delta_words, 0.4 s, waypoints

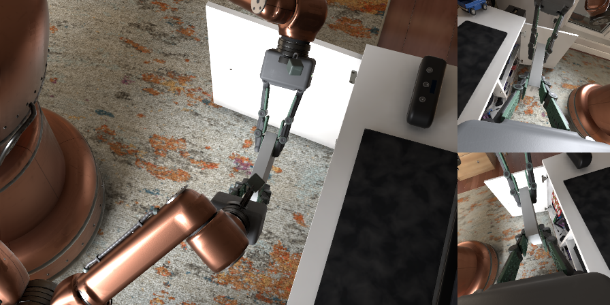R 16 1234 579, 22 70 67, 95 0 -31, 29. L 48 1219 674, -24 64 -73, -95 0 32, 24. Camera 1829, -2 88 47, 100 3 0

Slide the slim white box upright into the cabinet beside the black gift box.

R right 0 cw 1 close 8 L right 0 tipaway 0 open 40
